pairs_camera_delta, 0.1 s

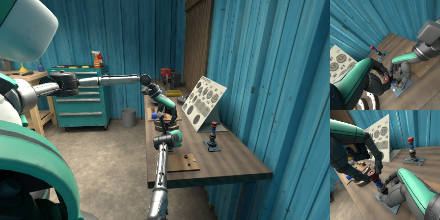R 9 130 850, -40 22 89, 89 -14 44, 14, tips 15 27 124, 15 67 125, 6 45 63, -10 43 56, -22 42 50. L 8 58 829, -3 94 35, -100 -6 7, 16, tips 16 -31 124, 24 -62 125, 6 -62 125, -10 -41 58, -21 -40 52. Camera 475, 2 -94 -35

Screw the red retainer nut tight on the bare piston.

R: position x=+0 y=+0 z=+0 rotation rx=+0.0 ry=-0.1 rz=+0.0 grip=-14 thumb thumb_x=+2 thumb_y=+21 thumb_z=-6 index index_x=+3 index_y=-21 index_z=-6 middle middle_x=+0 middle_y=+0 middle_z=+0 ring ring_x=+0 ring_y=-1 ring_z=+0 little little_x=+1 little_y=+0 little_z=+0 | L: position x=+1 y=+1 z=+0 rotation rx=-0.8 ry=+20.7 rz=+7.3 grip=-15 thumb thumb_x=-1 thumb_y=-13 thumb_z=-4 index index_x=-1 index_y=+7 index_z=-2 middle middle_x=+0 middle_y=+6 middle_z=-3 ring ring_x=+0 ring_y=-1 ring_z=-1 little little_x=+0 little_y=+0 little_z=+0
